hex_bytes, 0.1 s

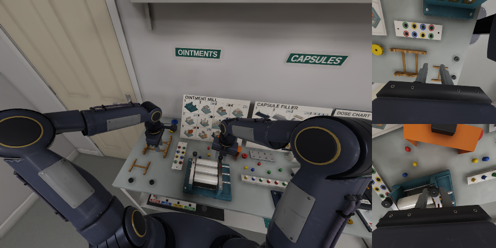R 182 587 363, 0 100 0, 93 0 -36, 31. L -137 532 390, 0 100 0, -18 0 -98, 31. Base. Camera 708, 0 69 72, 100 0 0

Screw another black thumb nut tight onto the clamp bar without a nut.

8017FB7FD7FE803540B838047FF7FF800800800B8D800800800
